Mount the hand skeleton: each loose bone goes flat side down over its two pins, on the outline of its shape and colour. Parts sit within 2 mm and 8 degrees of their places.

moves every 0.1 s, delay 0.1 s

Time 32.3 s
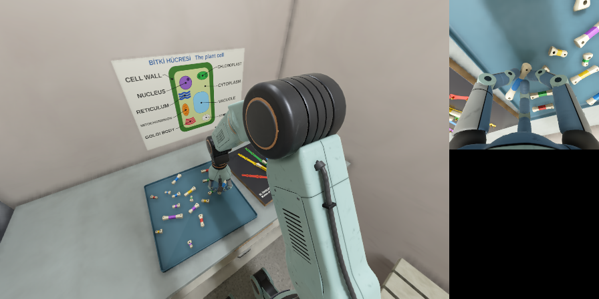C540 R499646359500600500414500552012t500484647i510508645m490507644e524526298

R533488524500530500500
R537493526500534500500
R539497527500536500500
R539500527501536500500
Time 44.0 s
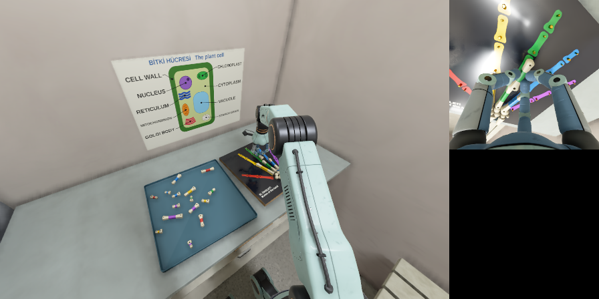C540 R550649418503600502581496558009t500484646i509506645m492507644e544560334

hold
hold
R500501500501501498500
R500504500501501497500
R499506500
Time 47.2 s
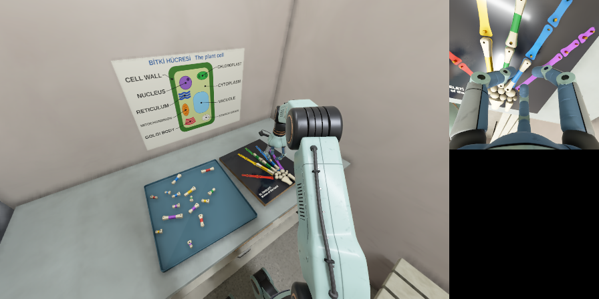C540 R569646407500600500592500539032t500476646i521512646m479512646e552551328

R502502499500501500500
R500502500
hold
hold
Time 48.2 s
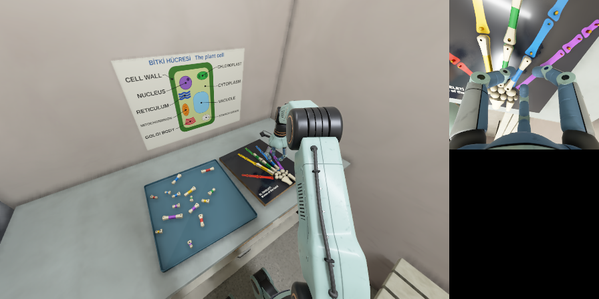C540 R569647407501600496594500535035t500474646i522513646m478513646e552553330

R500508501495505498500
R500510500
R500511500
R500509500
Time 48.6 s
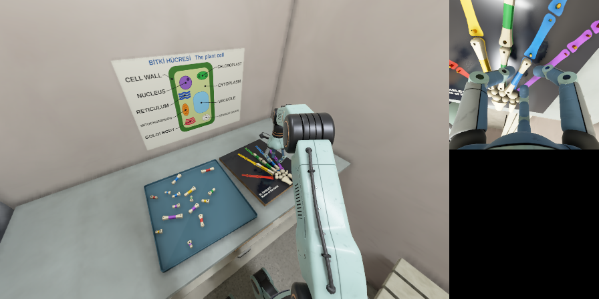C540 R569651407503600492595500531036t500474646i523513646m478513646e552557333

R500506500
hold
hold
hold
Rt500512500i491495500m510494500
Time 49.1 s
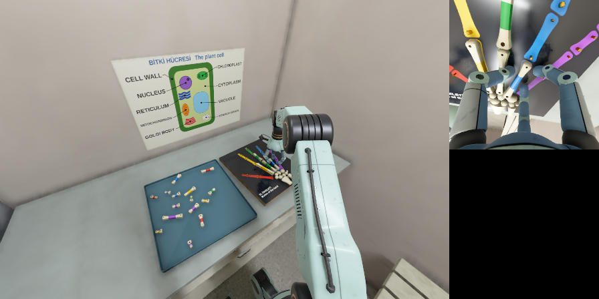C540 R569653407503600492595500531036t500474646i523513646m477513646e552558333

hold
Rt500511500i490494500m510494500
Rt500499500i496498500m505497500
Ri496497500
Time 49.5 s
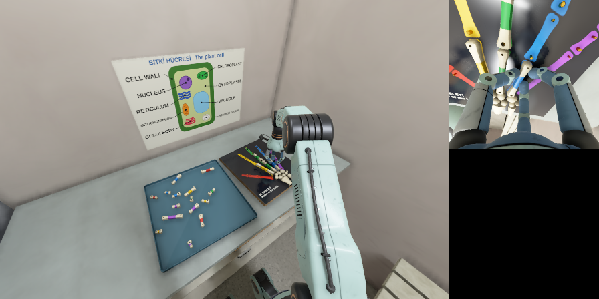C540 R569653407503600492595500531016t500483648i514508647m487508647e552558333

Rt500505498i497498498m504497498
Rt500510496i493496496m508495495
Rt500510497
hold
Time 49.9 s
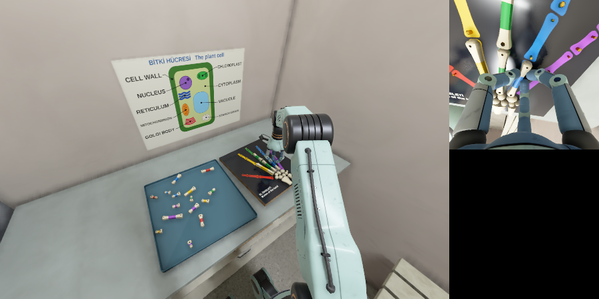C540 R569653407503600492595500531008t500485646i509507644m492507645e552558333

Ri497497498
hold
hold
R500499500
R500496500
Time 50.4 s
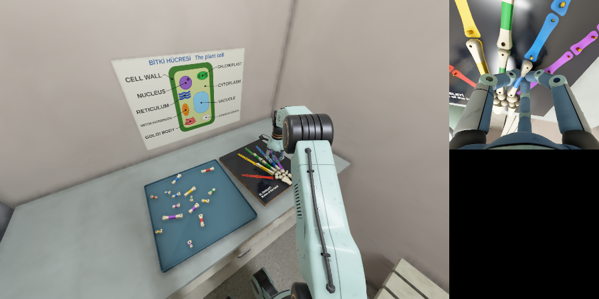C540 R569653407503600492595500531008t500485647i508507644m493507644e552558333

R500493500
R500491500t500506497i500497499m501496499
R500490500502500501500
R500490500504500502500
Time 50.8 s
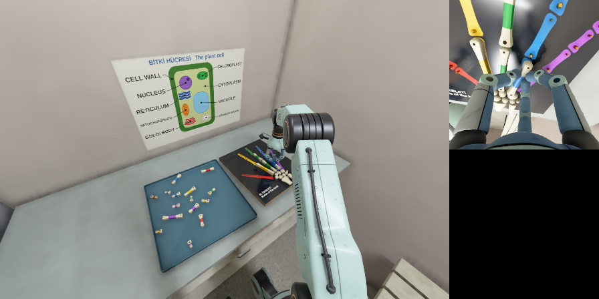C540 R569650407503600492595500531007t500486646i508507644m493507644e552556331

R500491499505500502500
R501494499505500501500
R501498500503500501500
R500499500
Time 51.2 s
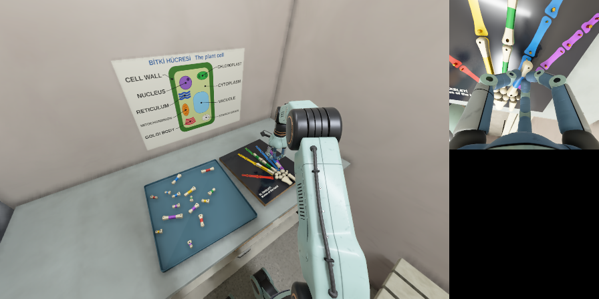C540 R569647407501600499595500531007t500486646i508507644m493507645e552551329

R500500500
hold
hold
R499503500500500495500
R498505499500499490500
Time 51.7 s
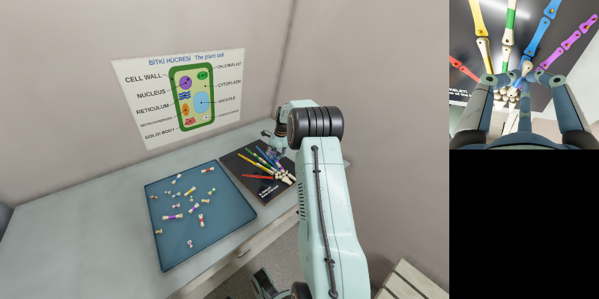C540 R569646407501600500595499531007t500486646i508507644m493507645e551551328

R497505498500499490500
R498504498500499491500
R500504499
R500503500
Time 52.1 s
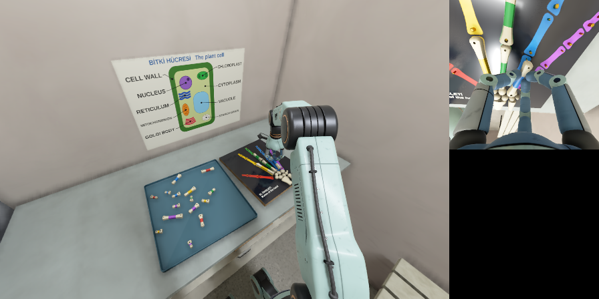C540 R569649406515599500593486533007t500486646i508507644m493507645e548551328

hold
hold
hold
R500502500
R500503500
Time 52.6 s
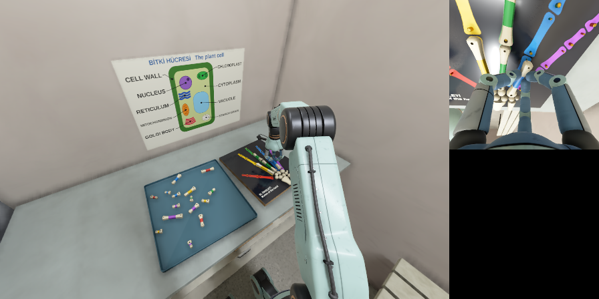C540 R569649406515599500593486533007t500486646i508507644m493507645e548551328

R500505500
R500506500
R501506500
R501506499500500499500
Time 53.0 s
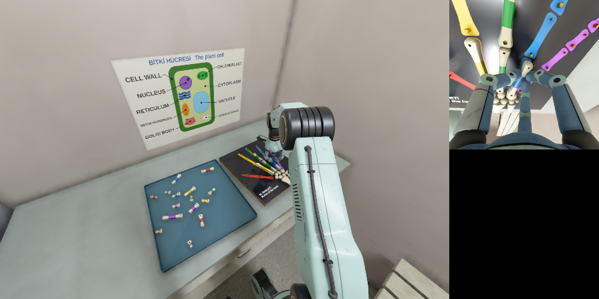C540 R569651407515599500593486533007t500487646i508507644m493507645e548552329

R500506499
R500506500
hold
R501504500
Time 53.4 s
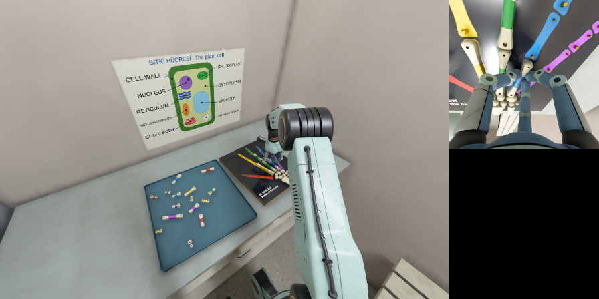C540 R569653407516599500593485533006t500487646i508507644m494507644e548552330

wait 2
R501502500t500503499i500497500m499497499
R501501500t500498500i505500501m494500501
R501500500t500492501i510503502m488503502
R502500500t500490501i511504502m487504502
R502499501t500491501i509504502
R501498501t500496500
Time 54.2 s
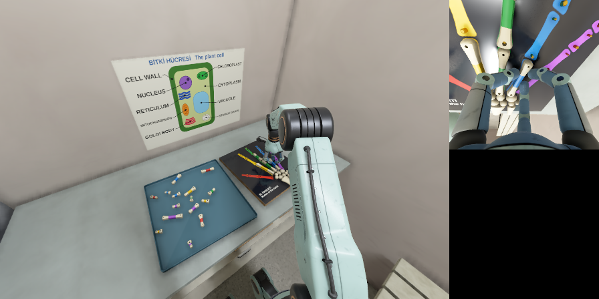C540 R570653406516599500593485533025t500479646i517510646m483510646e548552329

R501496500t500499500
R500493500
R500490500
R499487500500499500500
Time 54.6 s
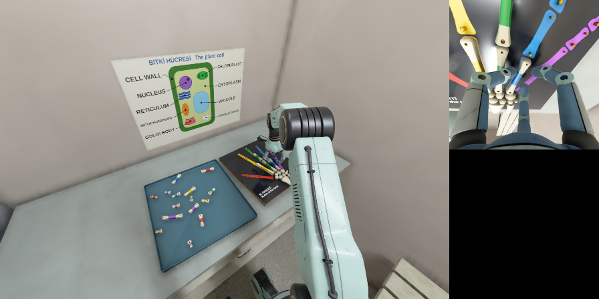C540 R570650407516599500593485533031t500477646i520512647m480511646e548551329

R495486497500496501500
R488486492500493501500
R476488483500486501500
R464490476500479501500
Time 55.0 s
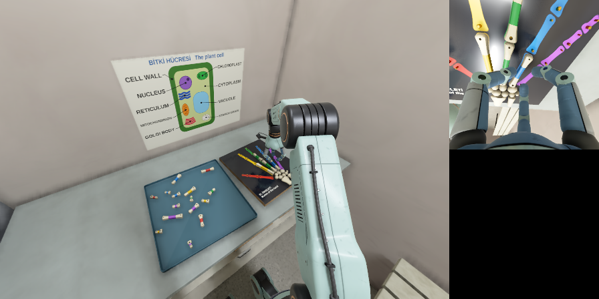C540 R567645405515599501591486538031t500477646i520512647m480511646e546547326

R454493470499473502500
R449496467499470502500
R448498466499470502500
R448499465498470502500
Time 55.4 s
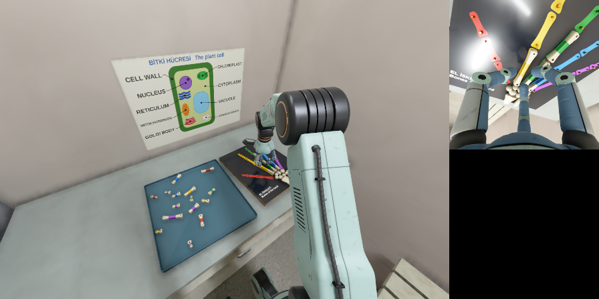C540 R548642393512599506570487570031t500477646i520512647m480511646e538535314

R447500465497468503500
R447500465497468502500
R448500466497469502500
R447500466497469502500
